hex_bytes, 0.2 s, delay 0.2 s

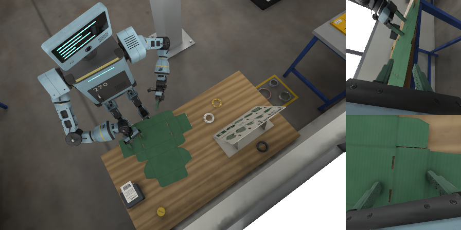R -370 1417 359, 24 93 -28, -76 0 -66, 110. L -232 1410 621, -17 15 -97, -9 98 17, 46. Base. Camera 1435, -7 93 37, 100 7 0

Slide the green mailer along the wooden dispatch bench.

7F68157FC83E7F277600080080080080080080094F800800800
